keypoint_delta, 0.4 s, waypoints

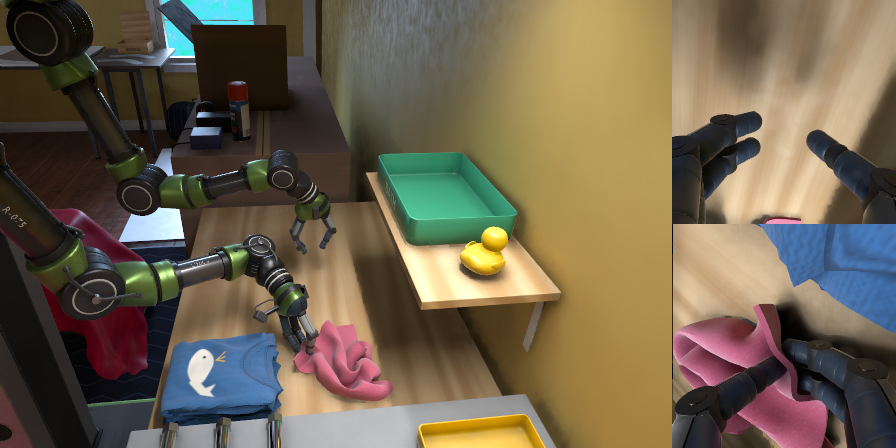R -44 749 715, 35 85 -38, -58 52 63, 0, tips 0 -6 142, 12 7 144, -12 8 144. L -46 677 1016, 0 100 0, 97 0 26, 35, tips 0 27 146, 12 -26 147, -12 -26 147. Base. Camera 776, 1 51 86, 100 -2 0

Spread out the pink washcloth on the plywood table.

R513476489493513520489510517t500522487i500483491m500482491 L513501468505500500496500500t500500500i500499500m500500499 B500500500
